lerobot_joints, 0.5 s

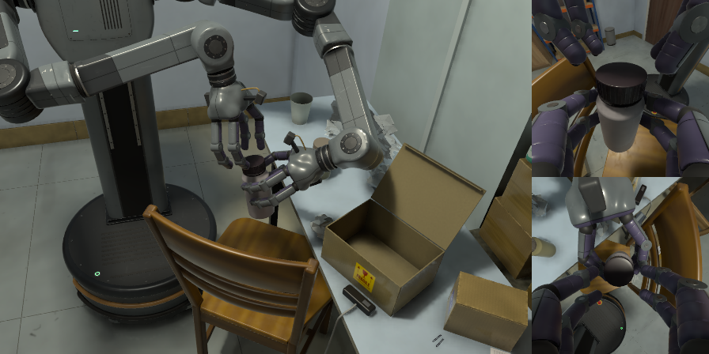R joints 71 -4 -79 95 58 -92 131, 523 295 249, 22 21 -95, 78 -62 4, 65, tips 22 -43 176, 22 42 176, -22 42 175, -22 -41 175. L joints 74 67 -103 69 -34 91 139, 544 318 164, -33 -78 -54, -89 44 -10, 49, tips 22 34 175, 22 -35 175, -22 -38 176, -22 38 175. Torso joints 641. Camera 1411 88 957, -73 21 -65, 26 97 3
{"right_j1.pos": 70.7, "right_j2.pos": -3.7, "right_j3.pos": -79.3, "right_j4.pos": 95.0, "right_j5.pos": 57.6, "right_j6.pos": -91.5, "right_j7.pos": 131.3, "right_grip.pos": 43, "right_thumb_x.pos": 21.9, "right_thumb_y.pos": -42.9, "right_thumb_z.pos": 175.9, "right_index_x.pos": 22.1, "right_index_y.pos": 41.6, "right_index_z.pos": 175.7, "right_middle_x.pos": -22.1, "right_middle_y.pos": 41.5, "right_middle_z.pos": 175.5, "right_ring_x.pos": -22.1, "right_ring_y.pos": -41.3, "right_ring_z.pos": 175.4, "left_j1.pos": 74.4, "left_j2.pos": 66.6, "left_j3.pos": -103.4, "left_j4.pos": 68.7, "left_j5.pos": -33.8, "left_j6.pos": 90.7, "left_j7.pos": 138.6, "left_grip.pos": 33, "left_thumb_x.pos": 22.0, "left_thumb_y.pos": 34.1, "left_thumb_z.pos": 174.6, "left_index_x.pos": 22.1, "left_index_y.pos": -34.5, "left_index_z.pos": 175.0, "left_middle_x.pos": -22.1, "left_middle_y.pos": -38.4, "left_middle_z.pos": 175.8, "left_ring_x.pos": -22.1, "left_ring_y.pos": 37.7, "left_ring_z.pos": 174.6, "t1.pos": 640.8}

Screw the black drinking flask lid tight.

{"right_j1.pos": 71.6, "right_j2.pos": -3.5, "right_j3.pos": -77.8, "right_j4.pos": 96.5, "right_j5.pos": 58.8, "right_j6.pos": -93.5, "right_j7.pos": 131.7, "right_grip.pos": 46, "right_thumb_x.pos": 21.9, "right_thumb_y.pos": -45.0, "right_thumb_z.pos": 175.9, "right_index_x.pos": 22.1, "right_index_y.pos": 44.8, "right_index_z.pos": 175.7, "right_middle_x.pos": -22.1, "right_middle_y.pos": 45.0, "right_middle_z.pos": 175.4, "right_ring_x.pos": -22.1, "right_ring_y.pos": -44.7, "right_ring_z.pos": 175.3, "left_j1.pos": 74.4, "left_j2.pos": 66.7, "left_j3.pos": -103.4, "left_j4.pos": 69.0, "left_j5.pos": -33.9, "left_j6.pos": 90.6, "left_j7.pos": 138.7, "left_grip.pos": 23, "left_thumb_x.pos": 22.0, "left_thumb_y.pos": 13.2, "left_thumb_z.pos": 168.7, "left_index_x.pos": 22.1, "left_index_y.pos": -2.8, "left_index_z.pos": 163.6, "left_middle_x.pos": -22.1, "left_middle_y.pos": 0.4, "left_middle_z.pos": 161.9, "left_ring_x.pos": -22.1, "left_ring_y.pos": 2.5, "left_ring_z.pos": 164.3, "t1.pos": 640.6}
